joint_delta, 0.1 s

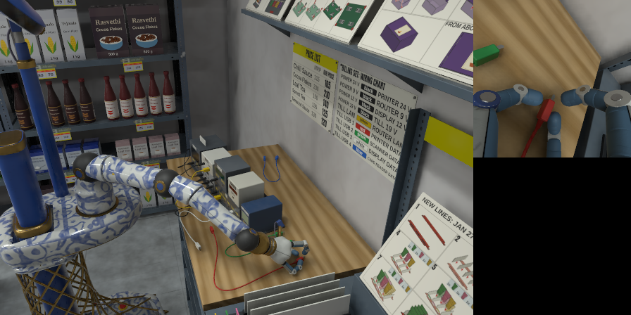R joints 46 83 -16 36 86 45 -21, 666 -513 871, 82 -6 -57, 7 -98 21, 25, tips 0 -22 133, 18 11 132, -15 12 131. Torso joints 568. Base. Camera 46 -1327 1790, 37 81 -46, 90 -43 -2

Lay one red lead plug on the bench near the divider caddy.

R502499502503500501498509t500500500i500500500m484500505 B500500500
